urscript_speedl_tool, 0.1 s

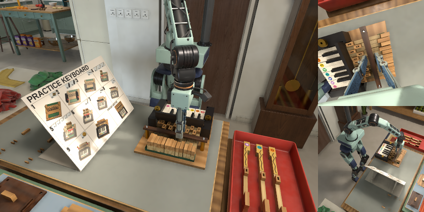R 82 481 591, 1 100 -1, -31 -1 -95, 30. Base. Camera 579, 0 54 84, 100 0 0

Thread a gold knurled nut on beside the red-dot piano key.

speedl(in_tool([0.051, -0.083, -0.101, 0.02, 0.01, -1.37]), a=5)
rq_move(200)
set_base([0.000, 0.000, 0.00])
